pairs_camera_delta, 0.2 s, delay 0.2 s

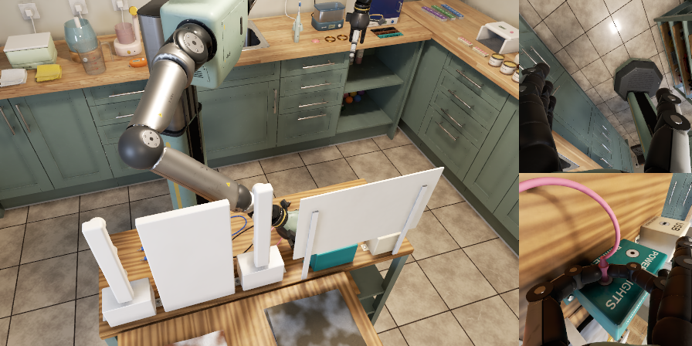R 170 201 1169, 73 47 49, 66 -67 -35, 4, tips 0 -13 128, 23 88 141, 0 9 130, -23 78 145. L 390 -519 1574, -1 72 69, -30 66 -69, 126, tips 0 76 145, 23 -74 147, 0 -74 147, -23 -74 147. Base. Camera 994, 1 -72 -70

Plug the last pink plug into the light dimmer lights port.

R: position x=+1 y=+3 z=-5 rotation rx=-0.5 ry=+0.5 rz=+0.2 grip=-4 thumb thumb_x=+0 thumb_y=+4 thumb_z=-2 index index_x=+0 index_y=+0 index_z=+0 middle middle_x=+0 middle_y=-7 middle_z=-3 ring ring_x=+0 ring_y=+0 ring_z=+0 | L: position x=+1 y=+1 z=-1 rotation rx=+0.1 ry=+0.0 rz=+0.0 | base forward=+0 left=+0 turn_left=+0.0
